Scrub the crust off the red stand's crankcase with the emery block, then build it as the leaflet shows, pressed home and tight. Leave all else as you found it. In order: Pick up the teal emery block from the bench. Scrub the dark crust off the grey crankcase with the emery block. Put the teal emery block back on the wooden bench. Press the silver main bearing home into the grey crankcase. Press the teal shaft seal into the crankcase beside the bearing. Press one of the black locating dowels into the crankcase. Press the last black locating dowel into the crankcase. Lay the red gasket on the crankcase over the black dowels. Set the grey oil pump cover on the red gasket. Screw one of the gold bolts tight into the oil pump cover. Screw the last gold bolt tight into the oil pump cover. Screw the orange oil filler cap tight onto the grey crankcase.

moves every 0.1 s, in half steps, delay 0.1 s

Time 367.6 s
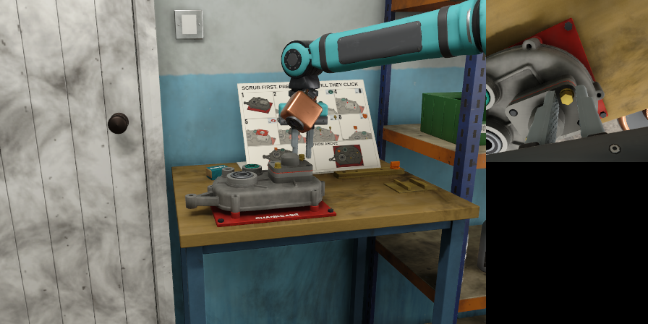C515 R535566499500600500600500502015

hold
hold
R503498499500506500500
R503498499500546500500
R503498499500592500500
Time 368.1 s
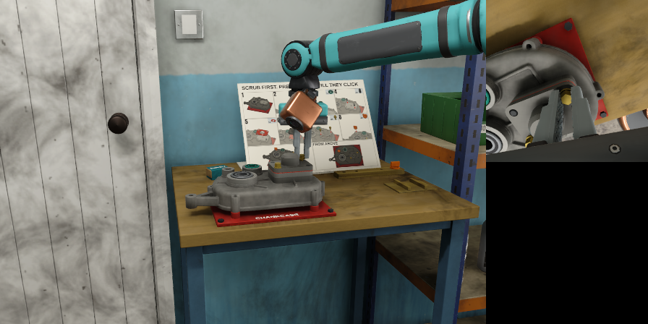C515 R535566499500600500600500499011

R503498499498632499500
R503498499497650501500
R503498499499658502500
R503498499499660502500
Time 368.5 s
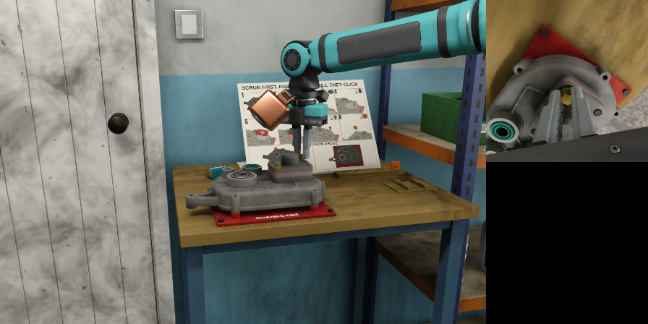C515 R535566499500600500575500434011

R503498499500660500500
R503498499500662500500
R503498499500662500500
R503498499500662500500
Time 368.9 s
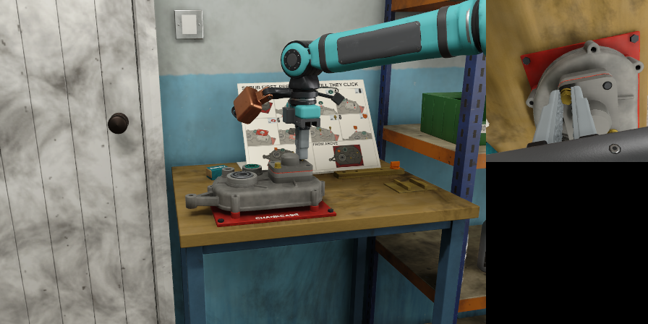C515 R535566499500600500512500401011

R503498499500662500500
R503498499500662500500
R503498499500662500500
R503498499500662500500
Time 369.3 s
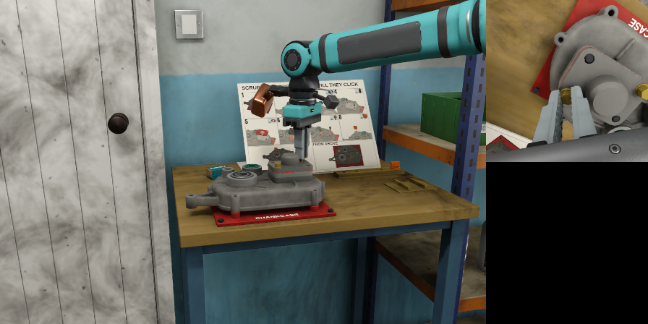C515 R535566499500600500434500425011

R503498499500662500500
R503498499499662502500
R503498499499660502500
R503498499497660501500
